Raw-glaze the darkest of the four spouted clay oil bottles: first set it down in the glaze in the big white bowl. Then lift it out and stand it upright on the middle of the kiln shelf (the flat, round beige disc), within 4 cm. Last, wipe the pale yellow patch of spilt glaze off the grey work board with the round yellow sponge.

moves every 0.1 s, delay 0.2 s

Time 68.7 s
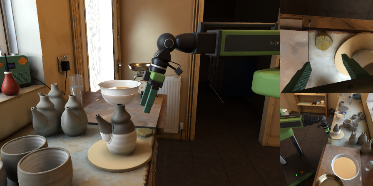C515 R505570447470595496513500401076e550507454

done
